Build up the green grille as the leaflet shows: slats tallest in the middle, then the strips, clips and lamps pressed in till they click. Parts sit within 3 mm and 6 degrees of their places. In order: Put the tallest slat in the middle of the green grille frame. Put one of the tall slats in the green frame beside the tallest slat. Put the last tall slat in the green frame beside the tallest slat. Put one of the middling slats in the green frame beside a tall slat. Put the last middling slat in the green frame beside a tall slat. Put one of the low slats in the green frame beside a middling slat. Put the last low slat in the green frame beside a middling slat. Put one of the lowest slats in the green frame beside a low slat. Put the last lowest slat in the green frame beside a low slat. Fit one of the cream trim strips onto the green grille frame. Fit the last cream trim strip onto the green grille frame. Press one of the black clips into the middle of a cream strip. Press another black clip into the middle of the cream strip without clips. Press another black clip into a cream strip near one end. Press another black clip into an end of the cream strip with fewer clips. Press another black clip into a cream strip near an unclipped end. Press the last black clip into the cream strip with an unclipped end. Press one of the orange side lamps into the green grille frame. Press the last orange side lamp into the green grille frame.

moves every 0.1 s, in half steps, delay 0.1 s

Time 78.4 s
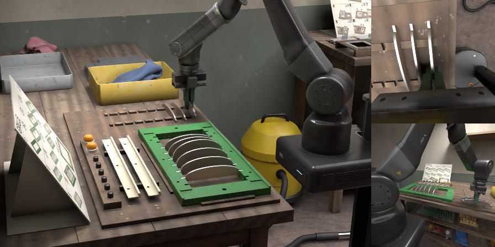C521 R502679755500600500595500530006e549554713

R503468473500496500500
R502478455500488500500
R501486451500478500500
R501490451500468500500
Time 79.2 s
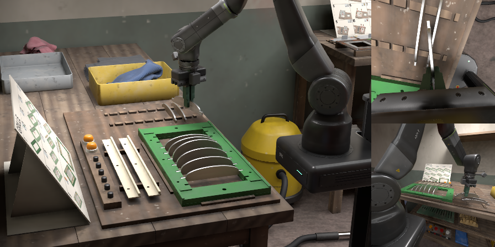C521 R501672738500600500580500560006e555547703

R501496451500462500500
R501498451500464500500
R503498451500464500500
R503498451500464500500
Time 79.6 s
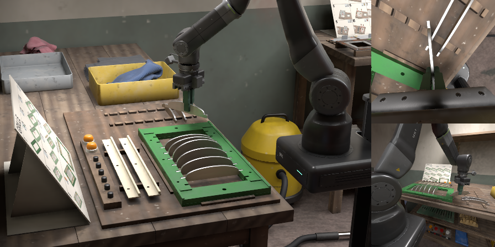C521 R501672727500600500559500580006e556546698

R501498451500464500500
R501498452500464500500
R501498452500464500500
R501498451499464502500
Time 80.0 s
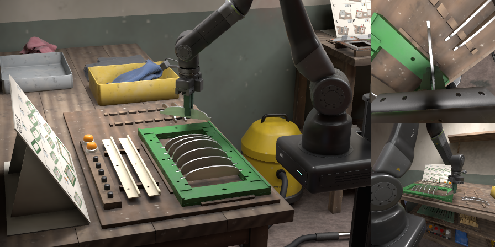C521 R501672717500600501535499594006e557544693

R503498451497464501500
R502500453498462499500
R501500452500462500500
R501500451500464500500
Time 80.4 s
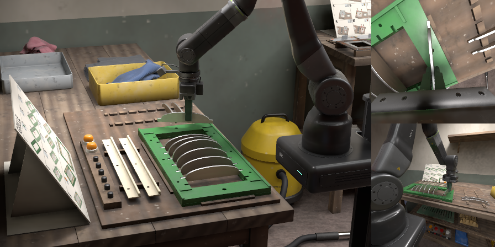C521 R501672706500600500506500600006e559544688

R501500451500464500500
R501502452500466500500
R501502451499470502500
R501504451499476502500
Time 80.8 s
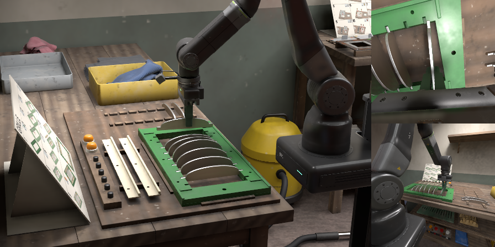C521 R501673695500600500479500598006e559543683

R503508458500486500500
R503512467
R502508481
hold
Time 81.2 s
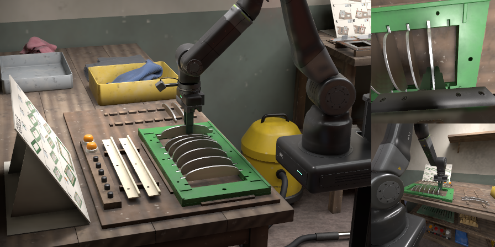C521 R501675686500600500470500596006e558544678

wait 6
R502498501
hold
hold
R502506501
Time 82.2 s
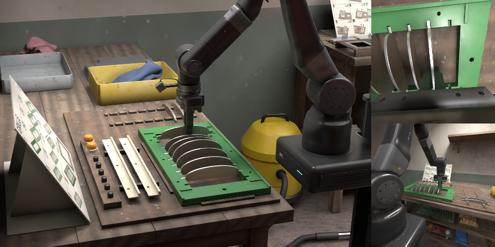C521 R501675686500600500471500596006e558544678

R504514502
R502516501
R500514500
R503514499
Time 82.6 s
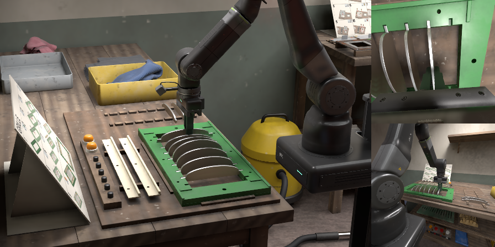C521 R501678687500600500471500596006e556545678

R504512500
R502506501
hold
hold
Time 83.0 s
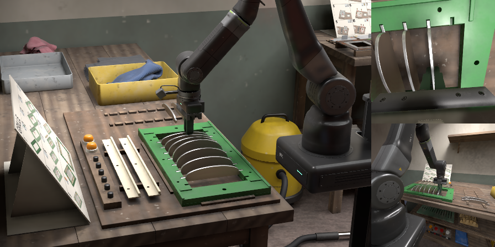C521 R501681686500600500471500596006e554546678

R502500501500500500510
R502500501500500500507
hold
hold
R503496499
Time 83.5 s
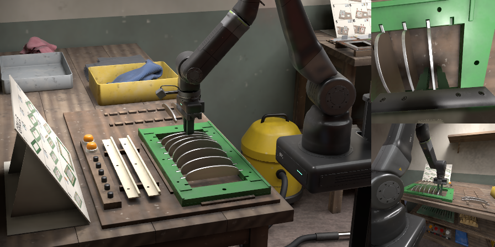C521 R501681687500600500471500596016e554546678

R503486499
R503476499500500500511
R500466500
R501460503
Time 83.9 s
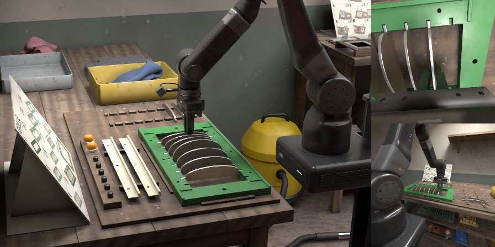C521 R501678686500600500471500596013e556545678

R497464516500506500500
R495476533500514500500
R490486544500524500500
R488492549500532500500
